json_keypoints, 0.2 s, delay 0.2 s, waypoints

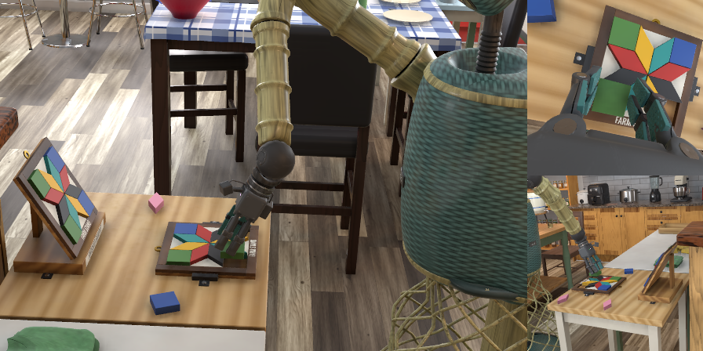R 594 69 76, 44 0 -90, 1 -100 0, 53. Camera 440 1729 1021, 4 -90 -42, -100 -6 3
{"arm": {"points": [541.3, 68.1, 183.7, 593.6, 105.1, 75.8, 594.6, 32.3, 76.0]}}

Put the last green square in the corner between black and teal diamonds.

{"arm": {"points": [535.0, 70.6, 180.4, 587.0, 103.3, 72.6, 587.7, 40.2, 72.3]}}
